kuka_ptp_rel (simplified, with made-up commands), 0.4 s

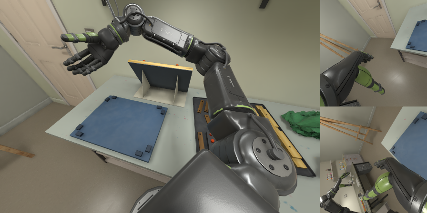R joints 103 46 -78 87 -40 58 -92, 494 -45 442, -33 94 3, 65 25 -72, 96, tips 15 -12 123, 21 106 124, 4 106 125, -13 107 122, -28 104 102. L joints 2 118 29 100 112 -78 23, 407 384 420, 0 0 -100, -100 0 0, 96, tips 15 12 123, 21 -106 124, 4 -106 125, -13 -107 122, -28 -104 102. Torso joints 378. Base. Head -38 45. Camera 86 -49 550, 55 -44 -71, -62 -78 0

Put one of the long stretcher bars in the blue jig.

R: PTP_REL {A1 -3.66, A2 12.27, A3 -0.39, A4 7.81, A5 26.31, A6 -13.47, A7 15.19}
L: PTP_REL {A1 -0.05, A2 0.09, A3 0.06, A4 -0.13, A5 0.08, A6 -0.03, A7 -0.06}
